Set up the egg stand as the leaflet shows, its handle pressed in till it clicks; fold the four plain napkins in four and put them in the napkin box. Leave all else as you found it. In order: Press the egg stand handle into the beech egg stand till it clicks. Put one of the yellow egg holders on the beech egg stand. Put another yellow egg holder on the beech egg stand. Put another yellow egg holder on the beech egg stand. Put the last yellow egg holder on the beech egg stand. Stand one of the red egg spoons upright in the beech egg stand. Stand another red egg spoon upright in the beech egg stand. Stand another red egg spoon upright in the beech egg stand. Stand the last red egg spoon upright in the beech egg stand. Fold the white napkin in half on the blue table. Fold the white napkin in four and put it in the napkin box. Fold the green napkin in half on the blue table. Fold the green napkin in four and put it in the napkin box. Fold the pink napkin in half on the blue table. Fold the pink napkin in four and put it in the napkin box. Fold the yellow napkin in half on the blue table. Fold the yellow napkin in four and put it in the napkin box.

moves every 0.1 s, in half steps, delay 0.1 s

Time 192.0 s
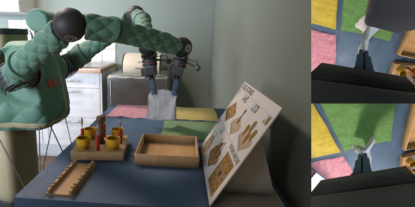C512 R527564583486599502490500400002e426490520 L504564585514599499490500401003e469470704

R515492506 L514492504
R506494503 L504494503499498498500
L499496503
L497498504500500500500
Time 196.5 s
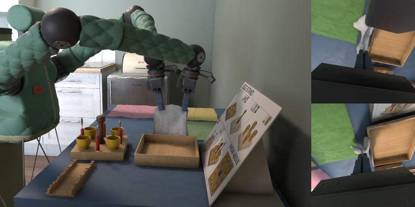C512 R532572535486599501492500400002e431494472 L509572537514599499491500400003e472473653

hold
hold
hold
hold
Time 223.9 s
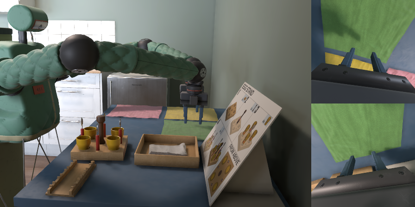C512 R544592551499600499599501487050e443513477 L548591600500600499400500506049e485518709

R499554503e521542514 L503560510
R496542502 L499546503
R496524502 L496528502
R497510499 L496510502
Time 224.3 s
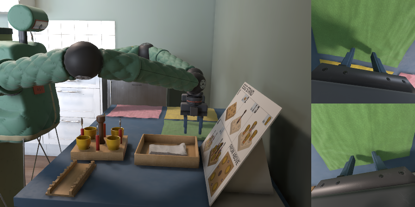C512 R544602552499600499599501490050e445518478 L549603602499600499401500510049e486523710

R497500499
hold
hold
hold
hold
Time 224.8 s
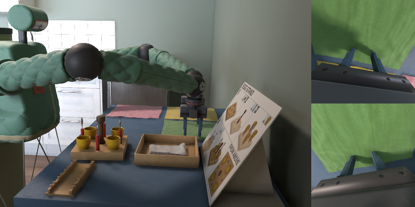C512 R544603552499600499599501489050e445518478 L549604602500600499400500510049e486523710

hold
R498498496 L497496495
R497498495
hold
hold
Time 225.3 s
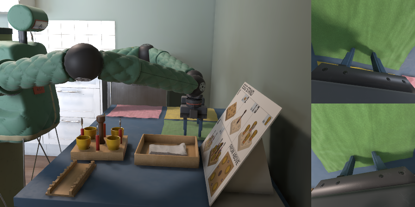C512 R544604551499600499599501489050e445519477 L549604601500600499400500510049e486523709

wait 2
R497500499 L497500499
R497502499 L497502499
R497504499 L497504499
R497504499 L497504499
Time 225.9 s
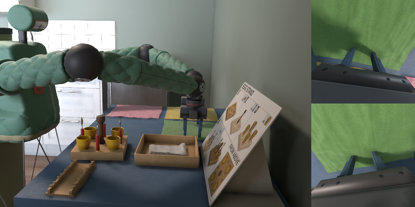C512 R544604551499600499599501489050e445519477 L549605601500600499400500510049e486524709

R497504499 L497504499
R499504498
R499504498500498500500
hold
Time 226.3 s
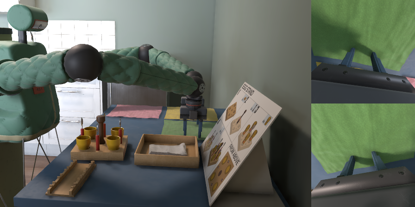C512 R544605551500600499599500490050e445519477 L549605601500600499400500510049e486524709

R497504499500500500500
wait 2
R497504499500500500490 L497504499500500500492
R497504499500500500490
R497504499500500500490 L497504499500500500490
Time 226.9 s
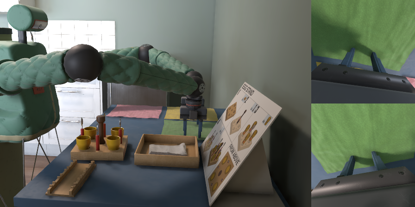C512 R544605552500600500599500490045e445519477 L549605601500600499400500510041e486524709

hold
R497502499500500500493
L500502500
hold
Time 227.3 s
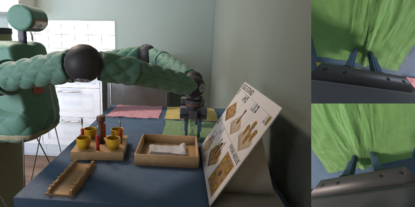C512 R544605552500600500599500490035e445519477 L549605601500600499400500510033e486524709

L497502499500500500503
R497504499
L497504499
R497502499500500500493 L497504499500500500494
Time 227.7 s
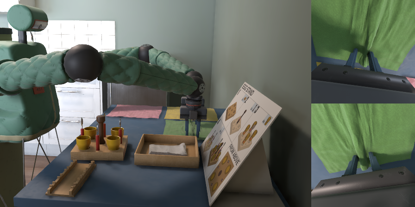C512 R544605552500600500599500490034e445519477 L549605601500600499400500510036e486524709

L497502499500500500490
L497504499500500500490
L497504499500500500490
R497504499
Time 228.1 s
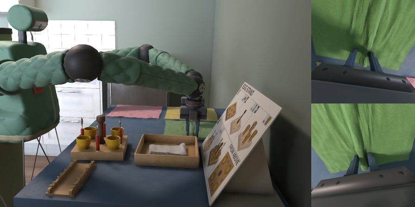C512 R544605552500600500599500490027e445519477 L549605601500600499400500510026e486524709

L498502501
R499502498500500500492 L498502501500500500494
hold
R497504499 L497504499
hold
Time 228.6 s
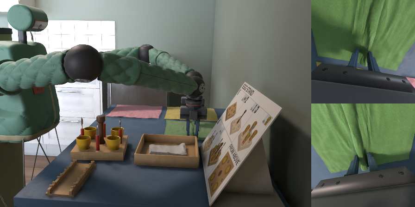C512 R544605552500600500600500490020e445520477 L549605601500600499400500510021e486524709

R497502499500500500493 L497504499500502500492
hold
R497504499
hold
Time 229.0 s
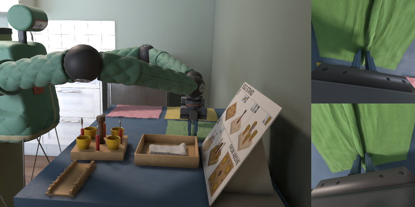C512 R544605552500600500600500490013e445520477 L549605601500600499401500510014e486524709

R497504499500500500493 L498502501500500500493
R497502499500500500493 L498502501500500500493
L498504501502500499495
hold
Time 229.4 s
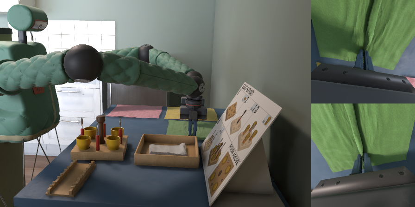C512 R544604552500600500600500490006e445520477 L549605601500600499401500510002e486524709

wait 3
R499504498500500500490
hold
L498502501
hold
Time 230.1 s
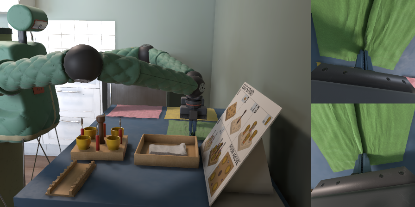C512 R544604552500600500600500490002e445520477 L549605601500600500401500511002e486524709

L498504501
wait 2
R498498496 L498498501
R496490497 L498490501
R497476499 L498476501500498500500
R497460499 L497460499
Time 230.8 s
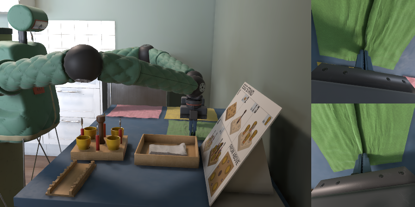C512 R544603552500600500600500490002e445519477 L549603601500600500400500510002e486523710

R497448499 L496448500
R497444499 L497444499e501484486
R501444497497502499500 L500444500e502482483
R504446498 L503444501e504488482
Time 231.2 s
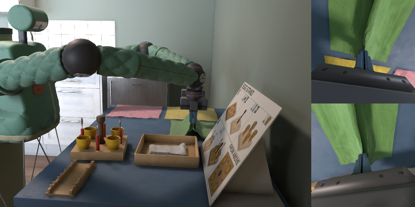C512 R544592552500600499599500490002e443514477 L549592601500600500400500510002e484518710

R504446500 L504444500e504490482
R506444499 L506444499e505488479
R508444498 L508446498e505488477
R510448497 L512446498
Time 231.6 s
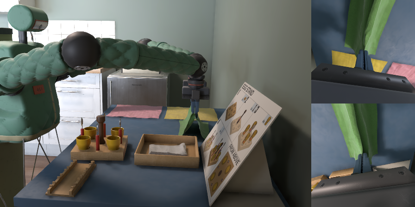C512 R546581552500600499599500489002e443509479 L551581601500600499400500510002e484513709

R519454497 L520452498
R525460495 L526460497
R531468494500500500500 L530468497
R529474495 L529474495
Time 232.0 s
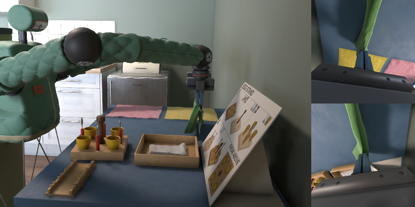C512 R551572551500600499599500490002e445507483 L557572601500600499400500510002e484511706

R521482497 L521482497
R512488498 L511488499
R504492498 L504492500
Le508504477
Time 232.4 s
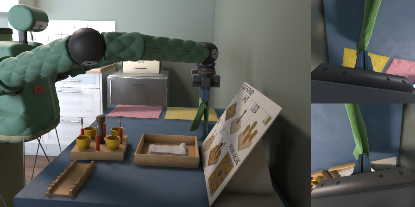C512 R555570551500600499599500490002e446507485 L560570600500600499400500510002e485511704

L497498499
hold
hold
hold
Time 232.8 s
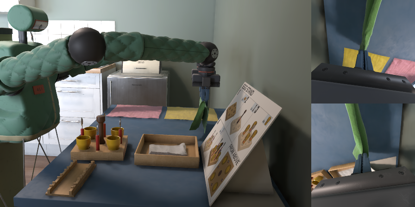C512 R555570551500600499599500490002e446507485 L560570600500600500400500510002e484510703

hold
hold
hold
hold
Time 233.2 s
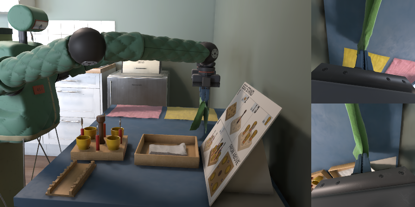C512 R555570551500600499599500490002e446507485 L560570600500600500400500510002e484510703

hold
hold
hold
hold
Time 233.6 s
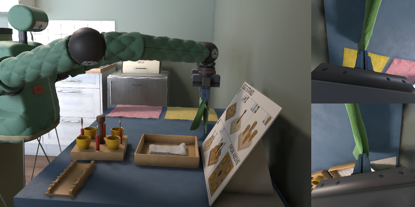C512 R555570551500600499599500490002e446507485 L560570600500600500400500510002e484510703

hold
hold
hold
hold
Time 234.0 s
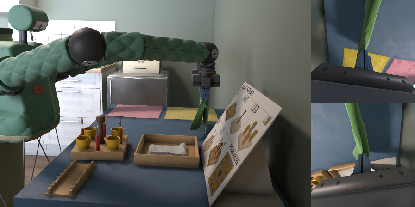C512 R555570551500600499599500490002e446507485 L560570600500600500400500510002e484510703

hold
hold
hold
hold
hold
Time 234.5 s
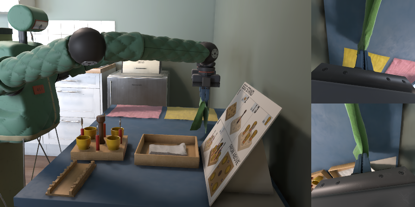C512 R555570551500600499599500490002e446507485 L560570600500600500400500510002e484510703

hold
hold
hold
hold
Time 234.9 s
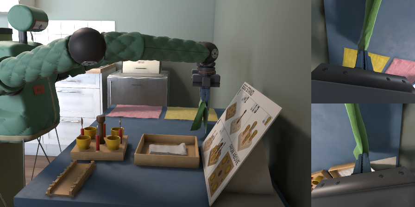C512 R555570551500600499599500490002e446507485 L560570600500600500400500510002e484510703

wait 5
R493498499 L493498499
R488500500 L488500500
R479504500501500497500 L480504502502500499500
R472508499e497508490 L471506502501500497500
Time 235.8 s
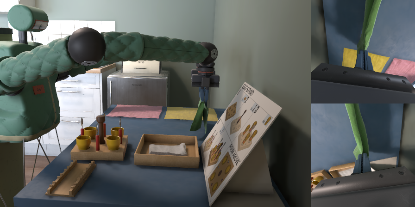C512 R554571551500600499599500490002e445507484 L559571600500600500400500510002e484510705

R465512499500500496500e495506487 L464510501500500496500
R460514502500500496500e492510482 L461512503500500496500
R460516502502498495500e491512480 L459512504500500496500
R460514502501500493500e490510478 L461512503501500493500
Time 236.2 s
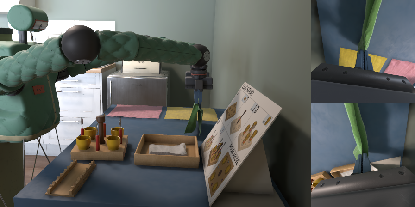C512 R546574552504600500599496490002e441505478 L550574601504600500401504510002e482510710

R460512502500500491500e491510480 L461512503501500493500
R460510502500500491500e489508481 L459512504501500493500
R461512503501500493500 L459514504500500491500
R461512503498500492500 L461514503500500491500
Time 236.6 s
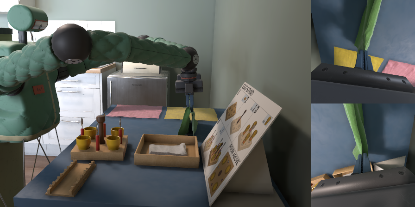C512 R539577552510600499599490490002e436504471 L543577602509600500401509510002e480510716

R461516503498500492500 L462514502500500491500
R462518502500500491500 L463516504500500491500e497502511
R463520500500500491500 L463518504499500489500
R464518501499500489500 L464518501499500489500
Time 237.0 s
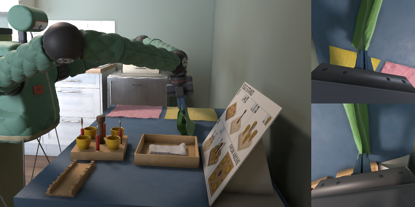C512 R530582553517599498598483490002e432504466 L535581603517598499402517510002e478509720

R464518501499500489500 L465520503500500491500
R465520503499500489500 L465520503500500491500
R467522502499500489500 L466522505499500489500
R469524501499500489500 L468522504499500489500
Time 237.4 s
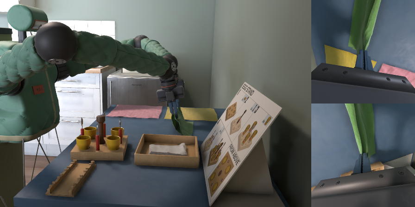C512 R524586554524597498597476491002e428504462 L528586603523597498403523509002e477511724

R469524501499500489500 L469524501499500489500
R469526501499500489500e498508492 L470526503501500490500e502508499
R471526502499500489500 L470526503501500490500
R471526502499500489500 L470526503499500489500
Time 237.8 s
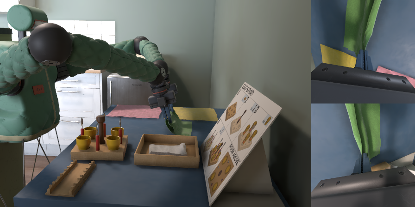C512 R517592555532595497594468491002e426505459 L522592604531595498405531510002e476512726

R471526502500500491500 L472528504499500489500
R471528502500500491500 L474528503499500489500
R476526502499500489500 L476526502500500491500
R479524500500500491500 L479522503500500491500
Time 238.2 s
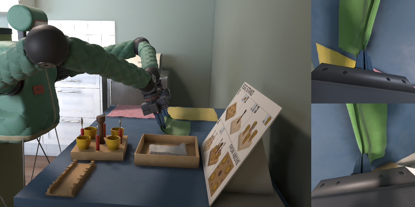C512 R512599555538592496592462491002e425508457 L517598605538592496408538509002e476515727

R484516500499500494500 L485514501
R491508500 L489508501500500496500
hold
R497498499
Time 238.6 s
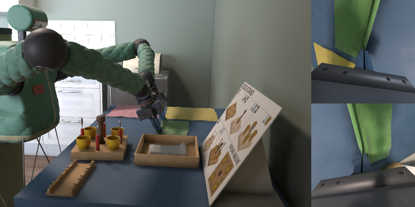C512 R509602555542591496590458491002e425509456 L514602605542591496410542509002e477516727

hold
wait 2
R496498500 L496496500
R491496500 L491496500e504498491
R482496501 L483496502
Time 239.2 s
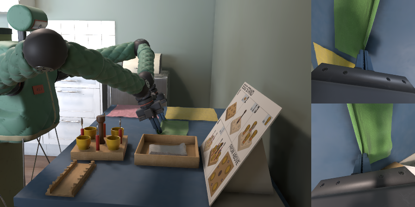C512 R509602555542591496590458491002e424509456 L513602605542591496410542509002e476516727

R476494502501500497500e497498499 L476496502
R470496503 L470496503
R465496503500502500500 L468496504
R465498503 L468498504
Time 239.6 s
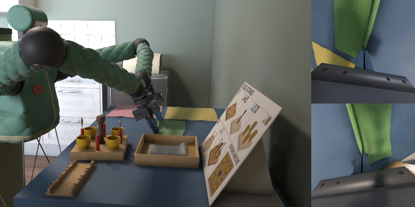C512 R504602556543590496590457491002e422508455 L508601605542591496410542509002e476515728

R468498504 L468500504
R471500502 L470500503
R473500501 L474498503e502496492
R479498500 L480498502e503498494
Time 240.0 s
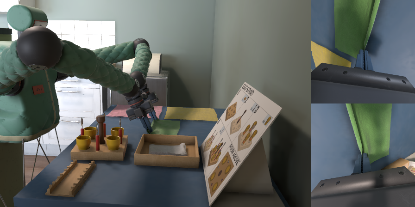C512 R497602557542590496590457490002e421508453 L502602606542591496410542509002e475515729

R487498501 L487498501
hold
hold
hold
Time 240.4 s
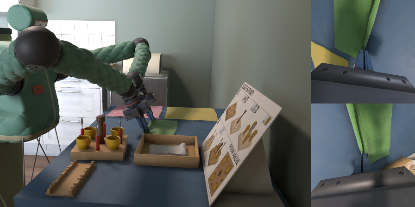C512 R495602557542591496590458490002e421508453 L500602606542591496410542509002e475515729

R497496499
R497496499499500498520 L497496499500500500520
R497496499 L497494499
R496494500500500500500
